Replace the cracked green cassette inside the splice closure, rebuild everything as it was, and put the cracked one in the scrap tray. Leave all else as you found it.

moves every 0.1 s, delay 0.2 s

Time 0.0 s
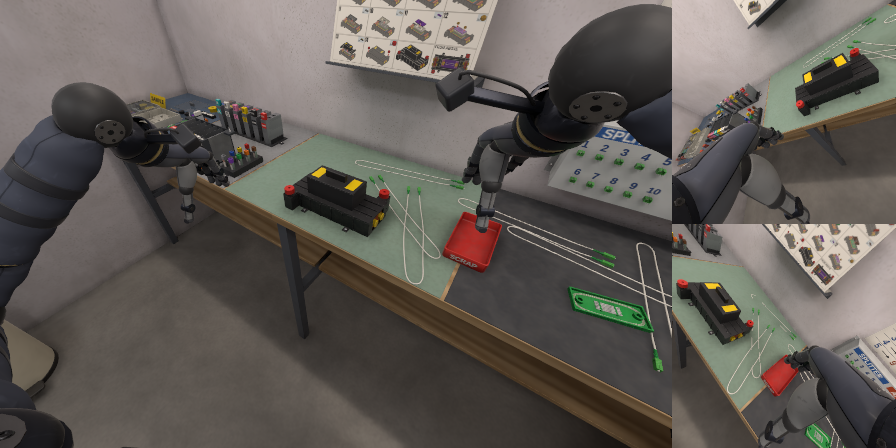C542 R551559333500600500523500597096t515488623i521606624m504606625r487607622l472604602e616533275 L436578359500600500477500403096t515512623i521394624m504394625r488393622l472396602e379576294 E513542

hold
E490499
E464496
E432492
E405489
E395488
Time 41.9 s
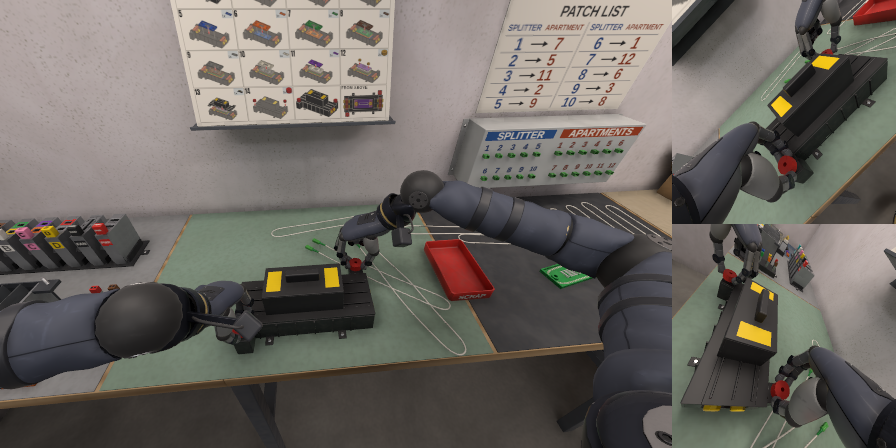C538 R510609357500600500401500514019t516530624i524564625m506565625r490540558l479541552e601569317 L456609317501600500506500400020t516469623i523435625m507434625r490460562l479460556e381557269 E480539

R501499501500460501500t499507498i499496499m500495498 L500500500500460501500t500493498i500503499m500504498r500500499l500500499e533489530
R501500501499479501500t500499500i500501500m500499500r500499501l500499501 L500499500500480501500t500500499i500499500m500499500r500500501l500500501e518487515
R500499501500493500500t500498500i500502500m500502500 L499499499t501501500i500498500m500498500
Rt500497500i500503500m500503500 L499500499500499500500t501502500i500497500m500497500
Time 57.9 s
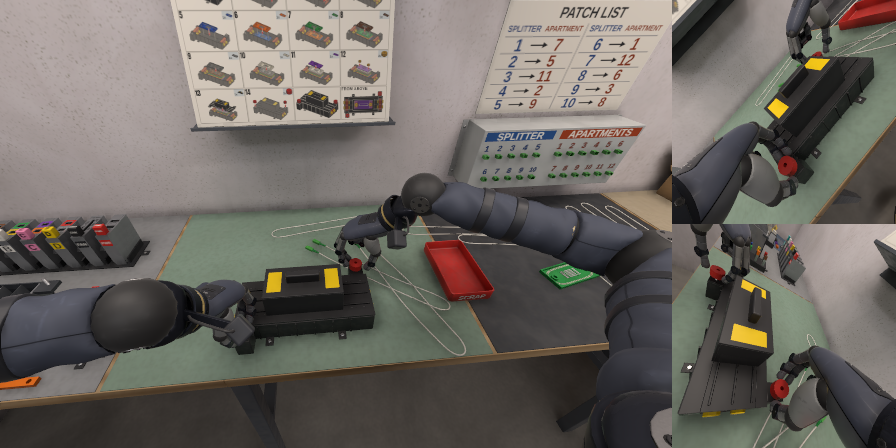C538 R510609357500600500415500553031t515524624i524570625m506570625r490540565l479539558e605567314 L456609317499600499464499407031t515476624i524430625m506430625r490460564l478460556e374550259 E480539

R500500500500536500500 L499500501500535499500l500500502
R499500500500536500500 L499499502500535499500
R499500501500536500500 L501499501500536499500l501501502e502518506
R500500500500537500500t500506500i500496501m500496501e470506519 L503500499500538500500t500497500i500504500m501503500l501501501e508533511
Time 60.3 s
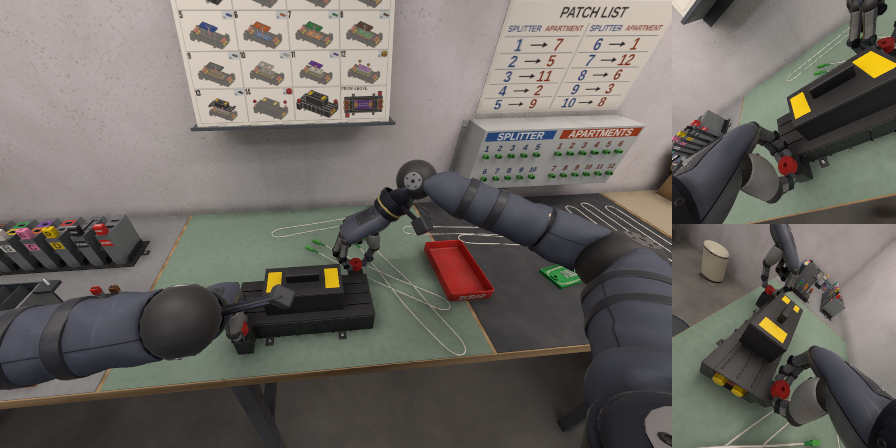C538 R510609357500600500402500481019t514531624i524564625m506566625r490541557l478540552e597570320 L456609318501600500538500407020t515469623i523435625m506435625r490460557l479459552e386561274 E480539

R500496500500498500500e498500501 L500496499499497501500e504487503
R500495500e499497501 L500495499e502487500
R500497500t502511497i499494498m500494498r500501499 Le502492501
Rt502510497 L500499501
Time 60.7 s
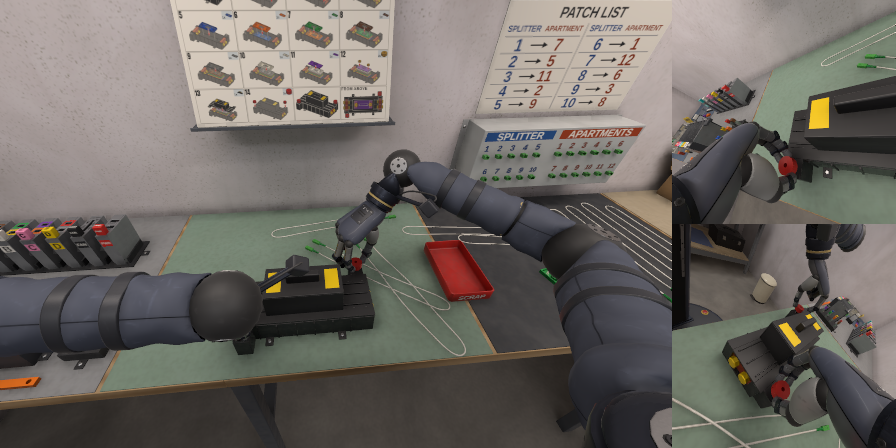C538 R510608357500600500413500451019t514530624i524564625m506565625r490542556l478542551e591571324 L456608318500600500565500424020t515470624i523435625m506435625r490458556l478458551e394551282 E480539

hold
Rt501511497
hold
hold
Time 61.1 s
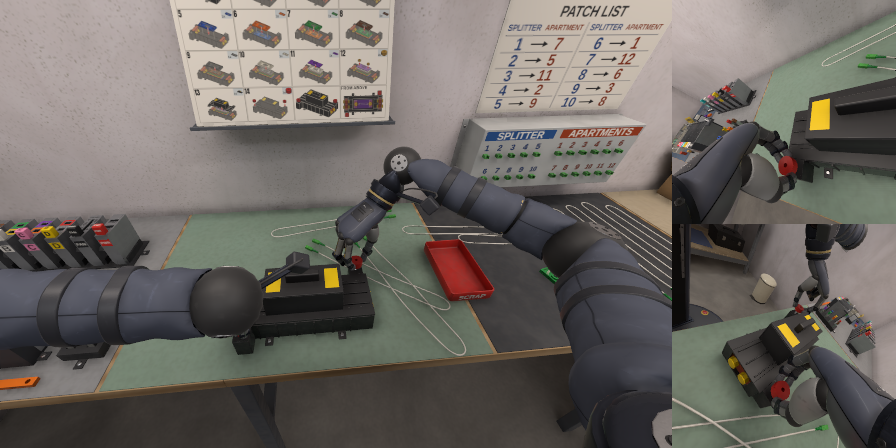C538 R510607357500600500413500451020t514529624i524564625m506565625r490543555l478542551e591570324 L456607318500600500565500424020t515470624i523435625m506435625r490458556l478458551e394550281 E480539

R502487498500503500500 L495488499500503500500e495481494
R506477494500508500500 L487479499500506500500e485471485
R514483486500520500500 L469488498500515500500e464484465
R521495478500531500500 L455506497500522500500e448507447
R525501474500537500500t501512497 L461525497500518500500e459522455
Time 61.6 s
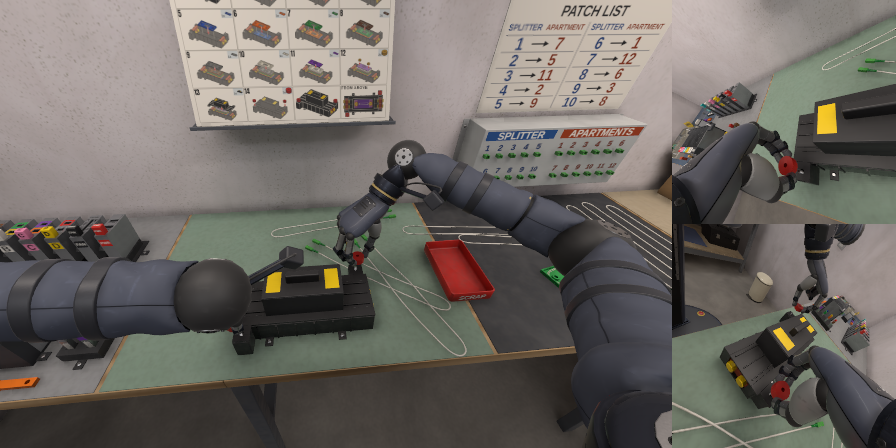C539 R512603356500600500410500456020t514529624i524564625m506565625r490543555l478542551e593568323 L453603317500600500562500421020t515470624i523435625m506435625r490458556l478458551e391544278 E480539

R527503474500539500500t502514496i499493498m500494498 L478538498500511500500t500485495r500499499e478527474
R529507475499539501500t502516495m500493497 L492538500e492522491
R527512476499536501500t502517495i499492497 L499530500t500488497i500505499m500507498r500499500
R518525482500525500500i498491497m500492497 L501520500501500500500t500496499i500502500m500502499r500501500
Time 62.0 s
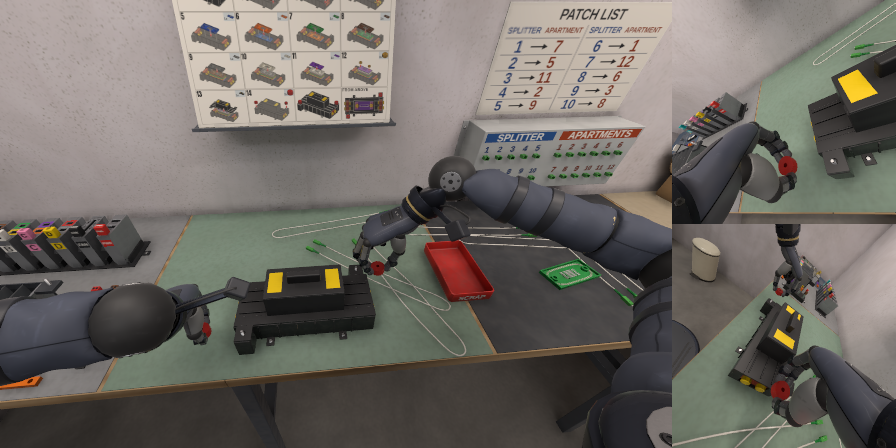C538 R522602346501600501400501507020t514530624i524564625m506565625r490543555l478542551e614562307 L439612317500600500540500408020t515470624i523435625m506435625r490458556l478458551e376551262 E480539

R508538490499514500500t502517495 L500515499t501501500i500499500m500499500
R502537497499506500500t502514496i499493498m500493498 L499508501t501502500i500498500m500498500
R501529500500502500500t501509498i500495499m500496499 Lt501503500i500496500m500497500
R501520500t500503500i500498500m500499500 Lt500504500i500496500m500496500
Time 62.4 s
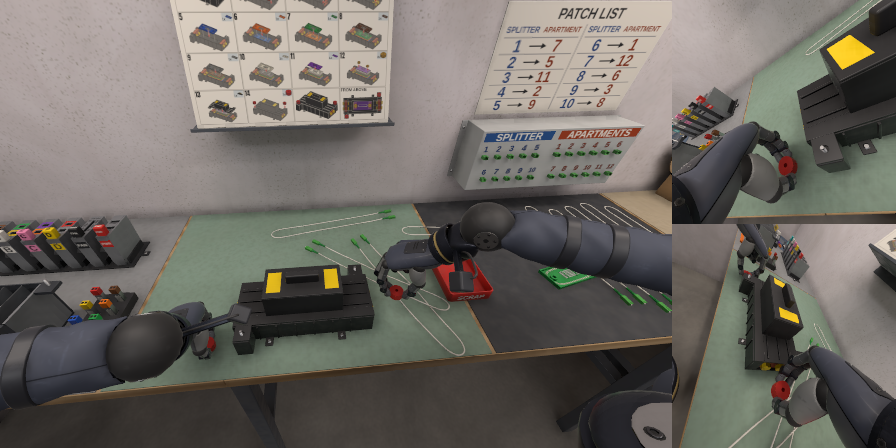C538 R530613338500600500411500545019t514530624i523563625m506565625r490543555l478542551e623557293 L438623317500600500539500408022t515471624i523434625m506434625r490458556l478458551e375557262 E480539

R500513499t500499500i500501500m500501500 L500499499t500507500i500495500m500495500r500502503l500501504
R500506499t500498500i499502500m500502500 Lm500496500r500501506l500501503
Rt500497500i500503500m500503500 Lt500504500m500497500r500501505l501502506
R500500501t500496500i500504500m500504500 Li500499500r499499505l500501503
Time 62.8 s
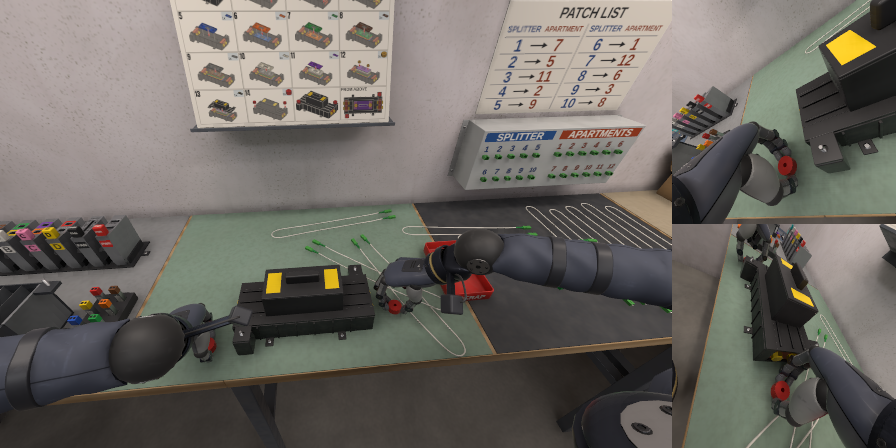C538 R530623338500600500411500546021t514528624i524564625m506566625r490543555l478542551e622559293 L438623317500600500539500408031t515475624i523430625m506430625r490459556l478459552e375557261 E480539

Rt501494500i500507500m500506500r500497503l500498504 Lr500499504l500500503
Rr500498506l500499503 Ll500500502
Rr500499504l501498506 Lr500500502
R500497500r500500507 L500498500
